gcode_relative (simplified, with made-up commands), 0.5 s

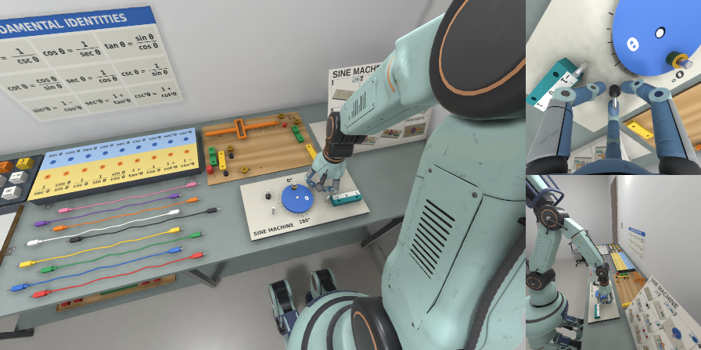R 347 -74 39, 1 0 -100, 94 33 1, 27, tips 0 -21 146, 19 11 147, -18 11 146. Base. Camera 45 193 635, 53 -13 -84, -24 -97 0

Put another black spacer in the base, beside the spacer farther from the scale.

G91 G1 X25.1 Y54.8 Z43.2 A0.4 B-0.1 C-25.3 S27.0
